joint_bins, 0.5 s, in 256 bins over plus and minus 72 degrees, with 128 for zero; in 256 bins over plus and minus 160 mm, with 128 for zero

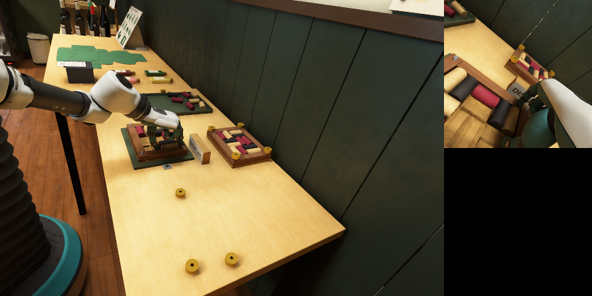R joints -31 45 91 -13 -34 83, 309 -546 40, 14 -11 -98, 76 -62 18, 37, tips 16 11 124, 15 82 125, 6 44 65, -10 42 58, -22 41 53. Torso joints 442. Base. Camera -217 -865 430, 81 24 -53, 37 -92 15

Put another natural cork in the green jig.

126 137 136 137 119 130 102 128 129 128 128 128 128 128 128 132 128 127 132 128 128 131 128 128 128 128
